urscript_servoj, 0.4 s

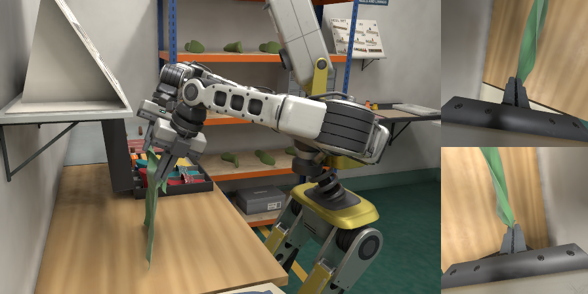R joints 114 41 -97 106 -88 75 -21, 493 -121 227, 40 16 -90, 92 -9 39, 2. L joints 112 36 -97 97 -83 71 -36, 516 92 228, 36 -24 -90, -91 10 -39, 3. Torso joints 342. Base. Camera 710 824 531, -40 -87 -30, -91 41 2
servoj([1.9949, 0.7195, -1.6976, 1.8456, -1.5295, 1.3090, -0.3625]) # right
rq_move(251) # right
servoj([1.9619, 0.6356, -1.6929, 1.7014, -1.4546, 1.2430, -0.6331]) # left
rq_move(249) # left
set_torso([0.342])
set_base([0.000, 0.000, 0.0000])

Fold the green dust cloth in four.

servoj([1.9313, 0.7964, -1.7474, 2.1158, -1.6702, 1.2486, -0.1496]) # right
rq_move(249) # right
servoj([1.9161, 0.7425, -1.7594, 1.9855, -1.5900, 1.1676, -0.4434]) # left
rq_move(242) # left
